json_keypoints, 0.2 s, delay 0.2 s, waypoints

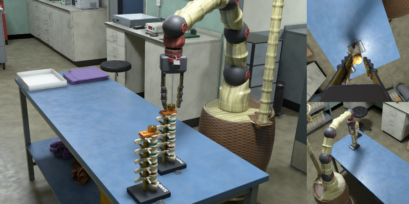R 507 402 270, 0 -1 -100, -99 14 0, 38. Base. Camera 923 1625 749, -25 -90 -35, -96 26 2
{"arm": {"points": [507.5, 403.6, 390.1, 535.9, 398.3, 270.0, 478.2, 406.6, 270.1]}, "base": [0.0, 0.0, 0.000]}

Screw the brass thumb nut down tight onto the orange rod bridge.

{"arm": {"points": [509.1, 402.6, 391.2, 528.3, 422.4, 270.8, 487.8, 380.5, 271.6]}, "base": [0.4, 0.5, -0.001]}
